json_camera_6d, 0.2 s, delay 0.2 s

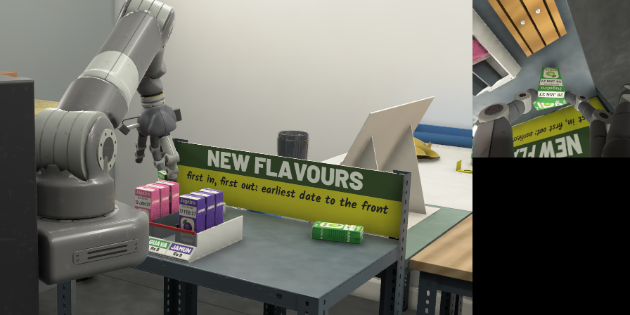R -180 34 2031, 15 94 30, -43 -21 88, 49, tips 0 -38 176, 30 125 157, 0 35 178, -30 121 160. Base. Camera 560, 3 -98 -20
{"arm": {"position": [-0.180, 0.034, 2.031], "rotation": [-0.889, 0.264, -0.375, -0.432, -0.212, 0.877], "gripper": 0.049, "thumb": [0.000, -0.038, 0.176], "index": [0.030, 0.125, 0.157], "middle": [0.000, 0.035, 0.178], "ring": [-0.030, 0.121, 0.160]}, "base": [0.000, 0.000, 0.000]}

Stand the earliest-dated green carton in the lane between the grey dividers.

{"arm": {"position": [-0.180, 0.042, 2.033], "rotation": [-0.889, 0.264, -0.374, -0.432, -0.214, 0.876], "gripper": 0.031, "thumb": [0.000, -0.030, 0.174], "index": [0.030, 0.116, 0.164], "middle": [0.000, 0.022, 0.174], "ring": [-0.030, 0.116, 0.164]}, "base": [0.000, 0.000, 0.000]}
